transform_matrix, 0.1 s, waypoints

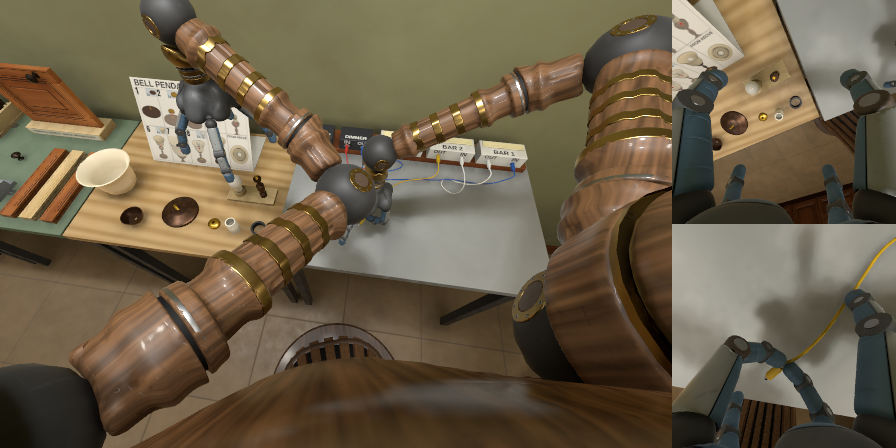R 510 -184 47, -2 3 -100, -77 -63 0, 1, tips 0 -9 163, 115 0 177, 0 11 163, -116 0 177. L 657 166 287, 0 0 -100, 0 -100 0, 195, tips 0 110 179, 110 0 179, 0 -110 179, -110 0 179. Base. Camera 102 -14 799, 47 -8 -88, -18 -98 0
right matrix: 0.634 -0.773 -0.021 0.510 -0.773 -0.634 0.030 -0.184 -0.037 -0.003 -0.999 0.047; gripper: 0.001; thumb: 0.000 -0.009 0.163; index: 0.115 0.000 0.177; middle: 0.000 0.011 0.163; ring: -0.116 0.000 0.177
left matrix: 1.000 0.000 -0.002 0.657 0.000 -1.000 0.001 0.166 -0.002 -0.001 -1.000 0.287; gripper: 0.195; thumb: 0.000 0.110 0.179; index: 0.110 0.000 0.179; middle: 0.000 -0.110 0.179; ring: -0.110 0.000 0.179
base: 0.000 0.000 0.000

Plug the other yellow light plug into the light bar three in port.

right matrix: 0.138 -0.990 -0.004 0.550 -0.988 -0.138 0.074 -0.226 -0.074 -0.006 -0.997 0.079; gripper: 0.000; thumb: 0.000 -0.006 0.161; index: 0.121 0.000 0.175; middle: 0.000 0.006 0.159; ring: -0.121 0.000 0.174
left matrix: 1.000 0.000 -0.001 0.657 0.000 -1.000 0.001 0.166 -0.001 -0.001 -1.000 0.287
